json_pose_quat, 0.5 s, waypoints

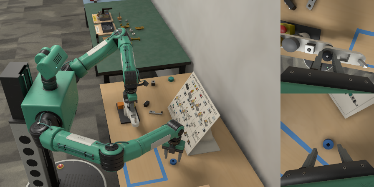R 705 -180 42, 0 1 -100, 96 -27 0, 60. L 471 80 162, 0 2 -100, 30 -95 -2, 28. Base. Camera 607 -1343 1325, -5 80 -60, 100 5 -1
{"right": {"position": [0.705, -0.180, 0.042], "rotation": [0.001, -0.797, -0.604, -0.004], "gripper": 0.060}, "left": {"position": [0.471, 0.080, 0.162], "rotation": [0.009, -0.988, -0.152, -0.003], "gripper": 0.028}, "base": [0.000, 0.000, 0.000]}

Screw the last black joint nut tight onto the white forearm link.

{"right": {"position": [0.706, -0.180, 0.042]}, "left": {"position": [0.471, 0.080, 0.161], "rotation": [0.007, -0.925, 0.381, 0.005], "gripper": 0.000}}
